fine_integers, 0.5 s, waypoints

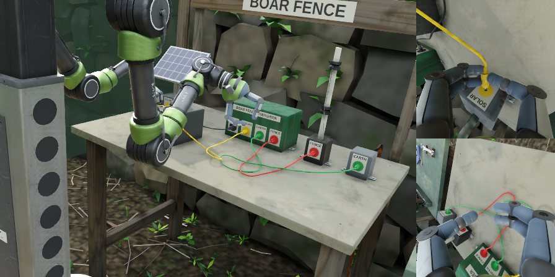R 449 -380 173, -9 -62 -78, -40 74 -54, 25, tips 0 -21 129, 12 20 131, -12 21 131. L 683 185 55, 17 -57 -81, 15 82 -55, 5, tips 0 11 126, 12 -11 129, -12 -11 130. Base. Camera -660 -870 552, 81 47 -35, 53 -85 9
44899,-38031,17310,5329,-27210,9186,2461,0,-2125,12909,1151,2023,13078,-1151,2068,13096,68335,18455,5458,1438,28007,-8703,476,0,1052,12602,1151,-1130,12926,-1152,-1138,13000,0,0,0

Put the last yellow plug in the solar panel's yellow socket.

44911,-38039,17301,5328,-27207,9185,2482,0,-2176,12866,1152,2066,13070,-1151,2079,13088,68781,18261,3567,2626,29371,-8566,0,0,338,12188,1151,-388,12523,-1152,-328,12554,8,4,0
